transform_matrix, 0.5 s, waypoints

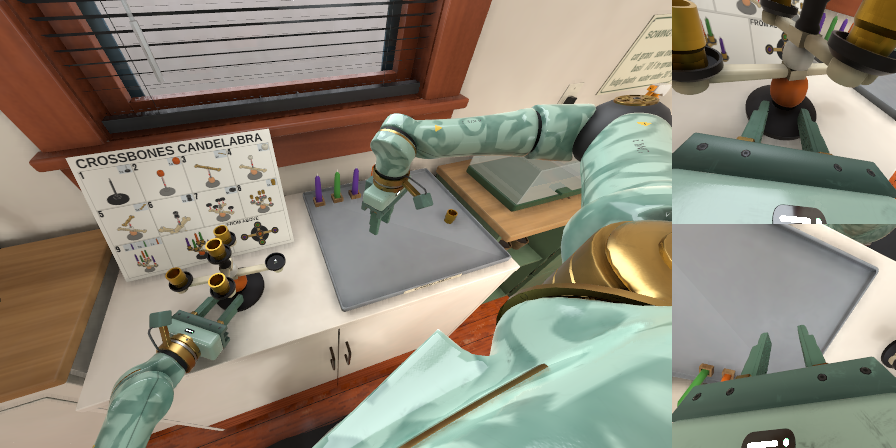R 405 -364 124, 1 1 -100, -23 97 1, 38. L 499 0 27, 57 -76 -30, -80 -60 0, 41. Base. Head -37 48. Camera 152 -47 552, 54 -40 -74, -60 -80 0
right matrix: -0.973 -0.231 0.011 0.405 -0.231 0.973 0.008 -0.364 -0.012 0.005 -1.000 0.124; gripper: 0.038
left matrix: 0.178 -0.801 0.572 0.499 -0.239 -0.599 -0.764 0.000 0.955 -0.001 -0.298 0.027; gripper: 0.041
base: 0.000 0.000 0.000
head: -0.639 0.833

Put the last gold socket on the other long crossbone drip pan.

right matrix: -0.584 -0.812 0.008 0.386 -0.812 0.584 -0.002 -0.486 -0.003 -0.008 -1.000 0.102
left matrix: 0.191 -0.802 0.566 0.499 -0.257 -0.598 -0.759 -0.001 0.947 -0.001 -0.321 0.018; gripper: 0.040
head: -0.638 0.834
